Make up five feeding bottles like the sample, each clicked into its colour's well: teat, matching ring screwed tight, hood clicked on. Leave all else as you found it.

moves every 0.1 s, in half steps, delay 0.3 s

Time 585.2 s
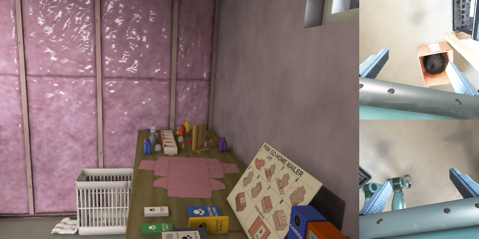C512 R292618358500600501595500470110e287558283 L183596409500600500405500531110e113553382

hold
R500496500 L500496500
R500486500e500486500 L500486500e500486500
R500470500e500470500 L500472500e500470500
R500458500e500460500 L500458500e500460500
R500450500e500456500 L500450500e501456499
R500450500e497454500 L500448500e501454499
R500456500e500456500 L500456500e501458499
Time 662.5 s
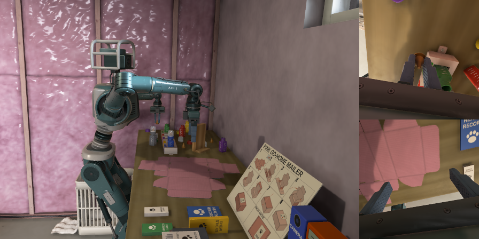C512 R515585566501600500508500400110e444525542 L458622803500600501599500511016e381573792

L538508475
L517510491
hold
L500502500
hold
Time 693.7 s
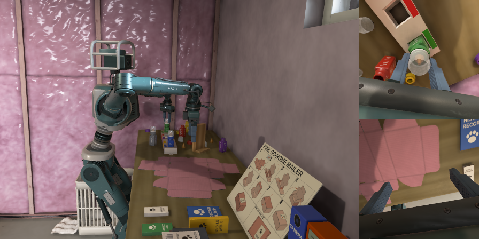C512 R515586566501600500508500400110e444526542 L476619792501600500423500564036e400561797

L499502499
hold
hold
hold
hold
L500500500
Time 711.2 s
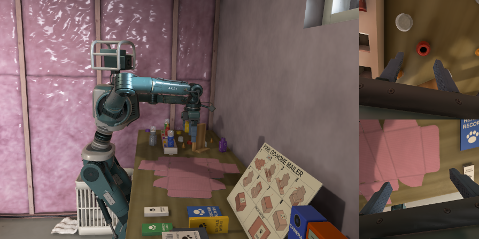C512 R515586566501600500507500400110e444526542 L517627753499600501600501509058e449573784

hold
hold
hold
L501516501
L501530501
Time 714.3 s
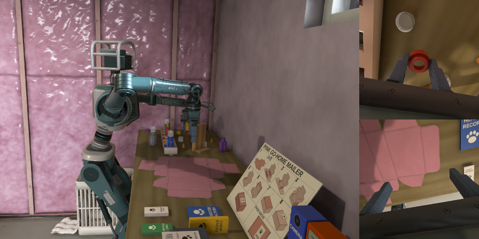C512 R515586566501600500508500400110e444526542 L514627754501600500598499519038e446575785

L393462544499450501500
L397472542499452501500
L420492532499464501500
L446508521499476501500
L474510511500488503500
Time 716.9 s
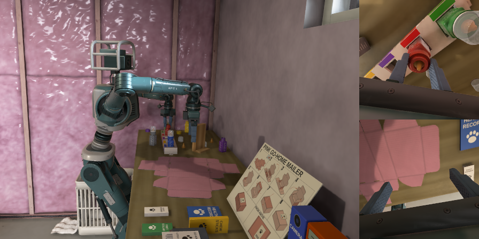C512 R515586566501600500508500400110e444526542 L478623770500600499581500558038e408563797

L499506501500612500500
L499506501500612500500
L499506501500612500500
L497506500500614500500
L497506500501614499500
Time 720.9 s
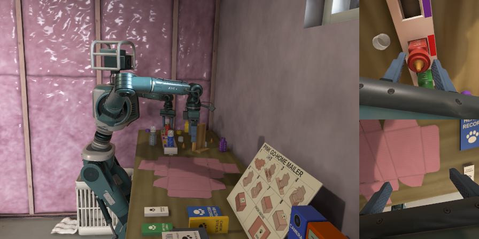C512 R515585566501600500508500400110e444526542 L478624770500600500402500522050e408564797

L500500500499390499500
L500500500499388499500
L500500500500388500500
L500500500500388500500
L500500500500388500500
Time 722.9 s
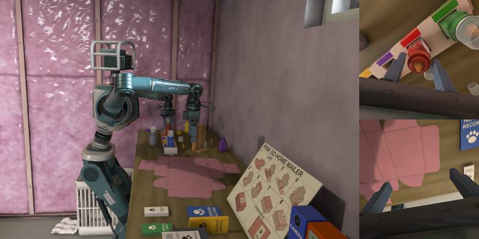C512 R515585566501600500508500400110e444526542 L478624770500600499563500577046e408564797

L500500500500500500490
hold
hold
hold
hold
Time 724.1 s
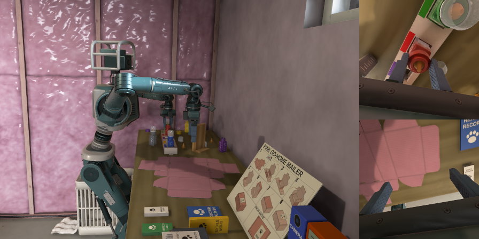C512 R515586566501600500508500400110e444526542 L478624770500600499595500530039e408564797

L500502500500612500500
L497502500501612499500
L497502500500610500500
L497502500500610500500
L497502500500612500500
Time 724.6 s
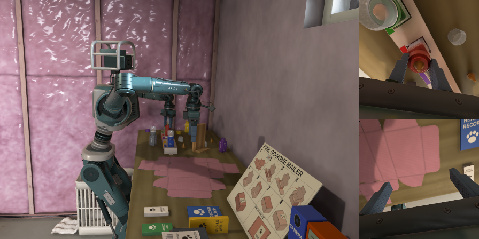C512 R515586566501600500508500400110e444526542 L478624770500600500572500431039e408564797

L497502500500612500500
L497502500500612500500
L499502501500612500500
L497502503500610500500
L497502503500610500500
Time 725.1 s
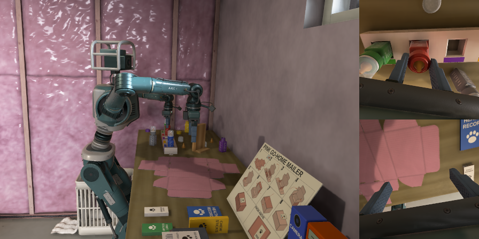C512 R515586566501600500507500400110e444526542 L478624769500600500474500403039e408564797

L497502503500612500500
L497502503500612500500
L497502503500610500500
L497502503500610500500
L499500504500612500500
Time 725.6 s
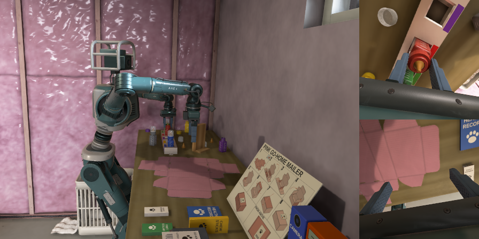C512 R515586566501600500508500400110e444526542 L478624769500600500403500476039e408564797

L500500503500612500500
L500500503500610500500
L500500503500610500500
L500500503500612500500
L500500503500612500500
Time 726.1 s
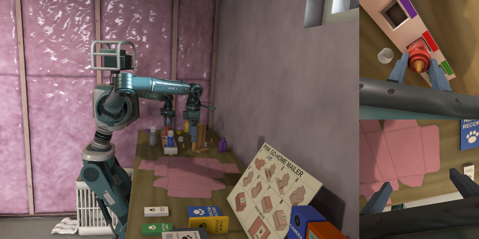C512 R515586566501600500508500400110e444526542 L478624769500600499432501573039e408564797

L500500503500604500500
L500500503500564500500
hold
hold
L500500500
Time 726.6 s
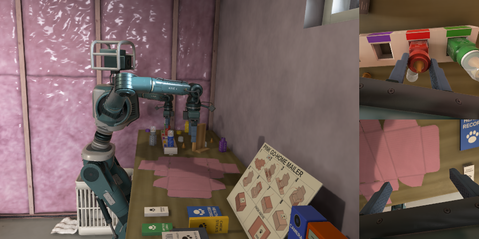C512 R515586566501600500508500400110e444526542 L478625770500600499525501597039e408564797

L500500500500500500511
hold
hold
hold
L500500500500492500500
L500500500500456500500
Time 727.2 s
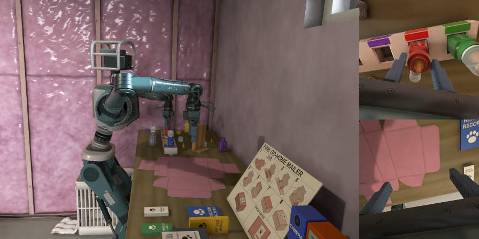C512 R515585566501600500508500400110e444526542 L478625770500600499529501596050e408564797

L500500500500416500500
L500500500500400500500
L500500500500398500500
L500500500500396500500
L500500500500396500500
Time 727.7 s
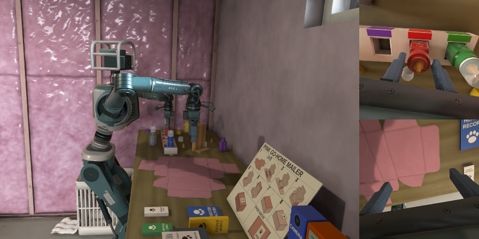C512 R515585566501600500508500400110e444526542 L478625770500600499495501600050e408564797

L500500500500396500500
L500500500500396500500
L500500500500396500500
L500500500500396500500
L500500500500396500500
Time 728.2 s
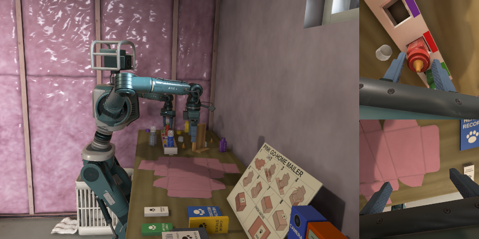C512 R515585566501600500508500400110e444526542 L478625770500600500414501551050e407564797

L500500500500404500500
L500500500500442500500
L500500500499480499500
hold
L500500500500500500460
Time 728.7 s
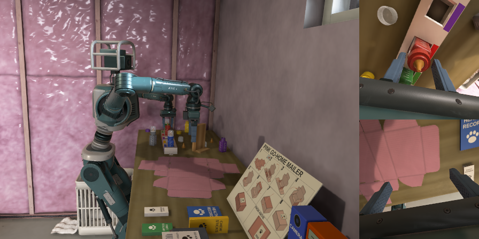C512 R515585566501600500508500400110e444526542 L478625770500600500410500457050e408564797

L500500500500500500460
L500500500500500500460
L500500500500502500460
hold
hold
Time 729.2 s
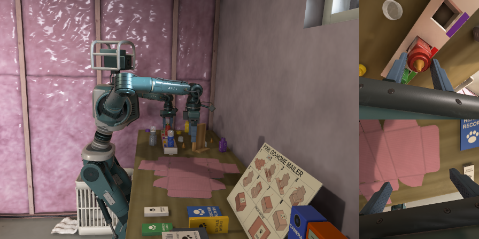C512 R515586566501600500508500400110e444526542 L478625770500600499414500449041e407564797

hold
hold
L500500500500538500500
L500500500500576500500
L500500500500590500500
L500500500500590500500
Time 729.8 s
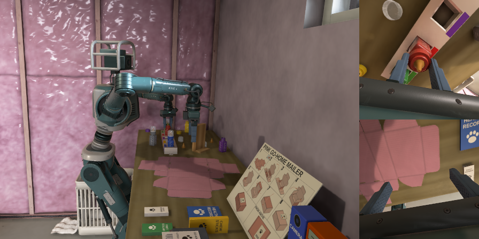C512 R515586566501600500508500400110e444526542 L478625770500600499412500453038e407564797

L499500499500590500500
L499500499500590500500
L499500499500590500500
L497500500500588500500
L497500500500576500500
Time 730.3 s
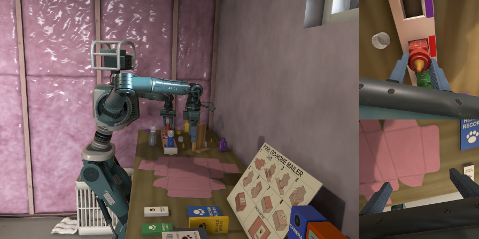C512 R515586566501600500508500400110e444526542 L478625770500600499407501536038e408564797

L497500500501558499500
L497500500501536499500
hold
hold
L500500500500500500500
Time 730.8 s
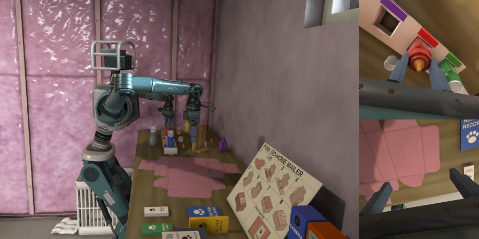C512 R515586566501600500507500400110e444526542 L478625770500600499448501585038e408564797

hold
hold
hold
L499500501500500500519
hold
L500500500
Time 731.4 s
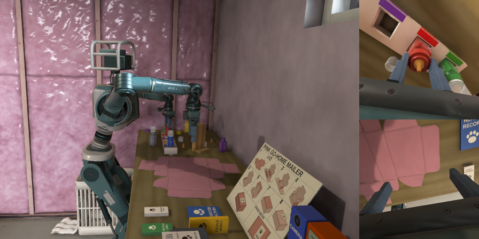C512 R515586566501600500508500400110e444526542 L478625770500600499449501586038e408565797

hold
hold
hold
L499474499500506500500
L500446500500506500497
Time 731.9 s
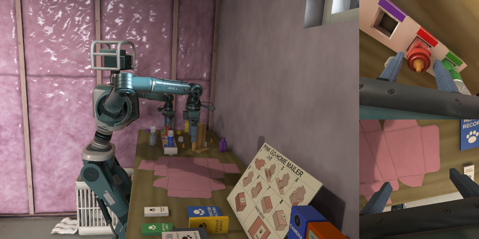C512 R515586566501600500508500400110e444526542 L478625770500600499449501586057e408565797

L510426504500490500500
L526426510497472503500
L551468519495446506500
L572514527493424507500
L582538528493416507500
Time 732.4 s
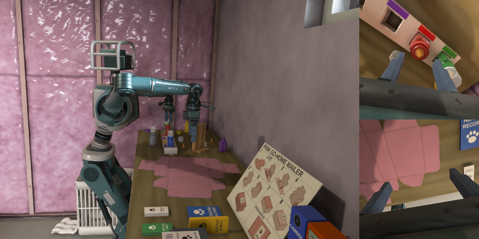C512 R515585566501600500508500400110e444526542 L480612770500600499446501584054e409564797

L584542530492416506500
L584542530492414503500
L585542528492414500500
L586542530493414499500
L588542531491414498500
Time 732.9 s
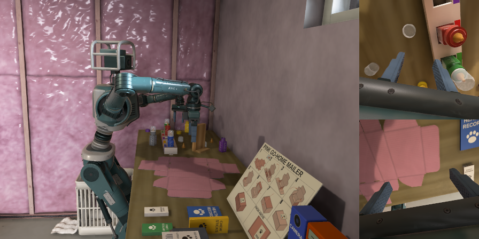C512 R515585566501600500508500400110e444526542 L500617778497599490404500527054e427579792

L589542532493414496500
L588542534494414495500
L588540534494414492500
L582538534495420490500
L565532529498436493500
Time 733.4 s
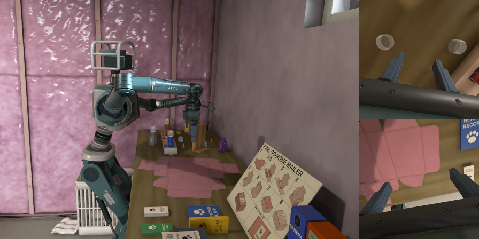C512 R515585566501600500508500400110e444526542 L524628785509598483415499448054e444586783

L546522520500456494500
L525512511501476496500
hold
hold
L500500503
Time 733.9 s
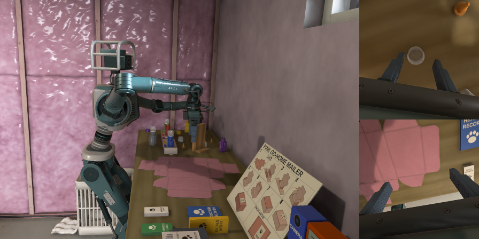C512 R515586566501600500508500400110e444526542 L542636792523597488458499409054e458585774

hold
L501502501
L501516501
L501530501
L501538501
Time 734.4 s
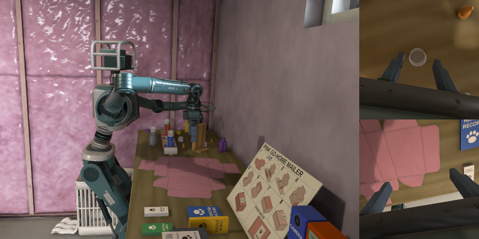C512 R515586566501600500508500400110e444526542 L542636792524597489459500409054e458585773

L501536501
L500528500
L500520500
hold
hold
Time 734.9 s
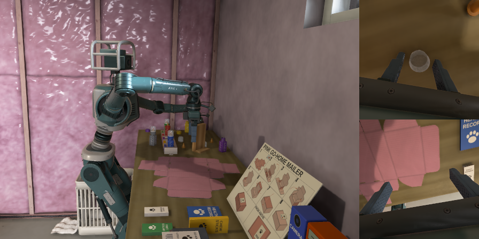C512 R515586566501600500508500400110e444526542 L542644793524597489459500409054e460587771

L500500500
L500500500500498500477
hold
hold
hold
hold
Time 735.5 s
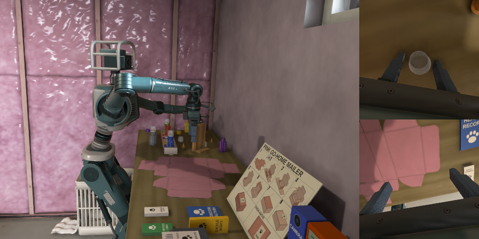C512 R515585566501600500508500400110e444526542 L542646793524597489460500408050e460588771

hold
L500500500500500500494
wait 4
L490482496
L475462491501500501500
L451452483502500504500
L432450474500502506500
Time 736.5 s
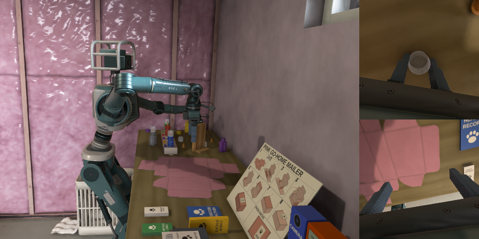C512 R515586566501600500508500400110e444526542 L542646793524597489460500408036e460588771

L418450469502502507500
L410446465502500507500e422494545
L409444464502500507500
L407444462500500508500
L406446464502500510500
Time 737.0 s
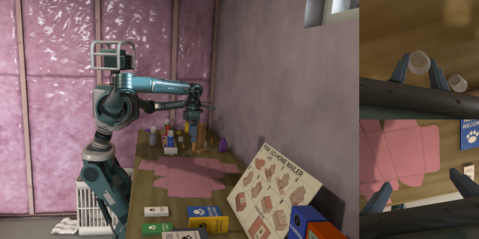C512 R515585566501600500508500400110e444526542 L525632786520598492460501409036e442589783

L406446464502500510500
L409444464500500508500
L409444464500500508500
L412462466502500507500
L418488469502500507500
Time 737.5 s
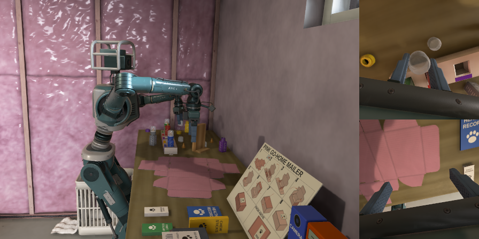C512 R515586566501600500508500400110e444526542 L499617776514599495460501409036e422580793

L447514479
L480536493
L497532500
L501514501
hold
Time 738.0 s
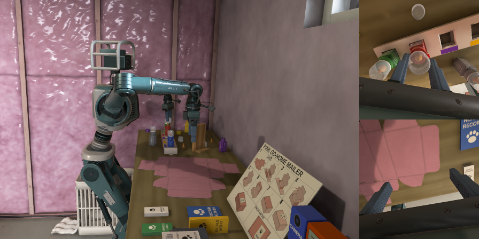C512 R515585566501600500508500400110e444526542 L480613769508600497460500409036e405559797

hold
L500502500500502500500
L499506499
L497506500
L499504501
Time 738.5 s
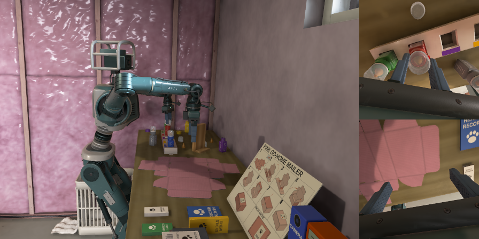C512 R515585566501600500508500400110e444526542 L480616769508600496459500409036e404558797

L496504502
L494502503497500497500
L494502503494502486500
L494504503489502476500
L497508503490500478500
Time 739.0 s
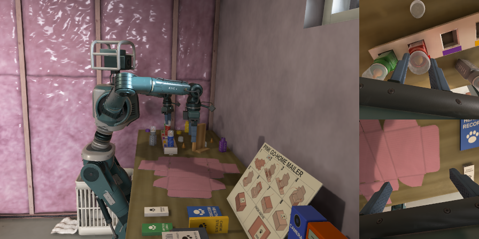C512 R515586566501600500508500400110e444526542 L479618769508600496459500409036e404557797

L499512501495498488500
L499516501
L499520501
hold
hold
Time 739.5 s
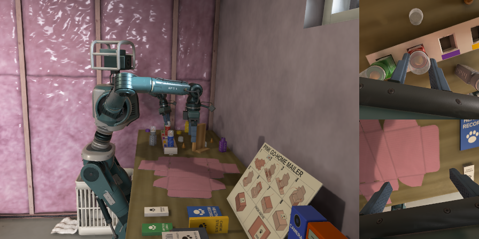C512 R515585566501600500508500400110e444526542 L478619769524596488459499409036e396543794

hold
L499512501
L500502500500500500518
hold
L500500500
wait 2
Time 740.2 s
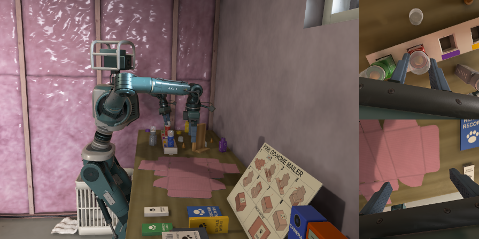C512 R515586566501600500507500400110e444526542 L478619769524596488459499409039e396543794

hold
L501474501
L504448504
L516440528499494499503
L530448554498488496500
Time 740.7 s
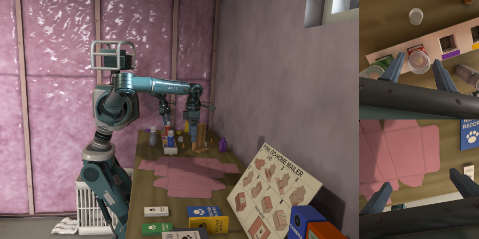C512 R515585566501600500508500400110e444526542 L478618769524596488459499409054e396543794

L546478577497486494500
L556510591497484494500
L557526598500482494500
L556526599501480493500
L557526600500480492500
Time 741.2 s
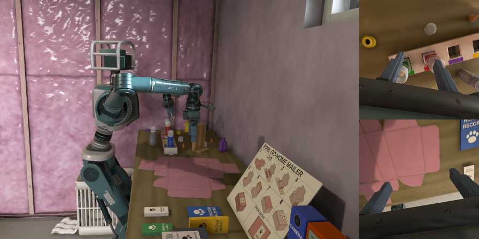C512 R515585566501600500508500400110e444526542 L487607783528595489467499406057e396544794

L557526600500482492500
L557528600501482493500
L557528600501480493500
L557526595501480493500
L554524589501482493500
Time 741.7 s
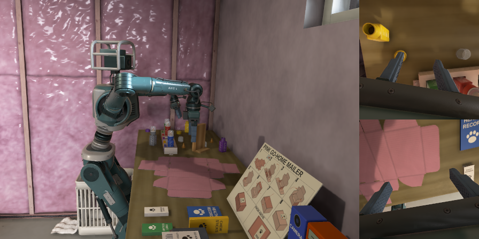C512 R515585566501600500508500400110e444526542 L503614810536593493484499401057e408564797

L543520571501486496500
L531514549503490497500
L516506528
hold
L501500501
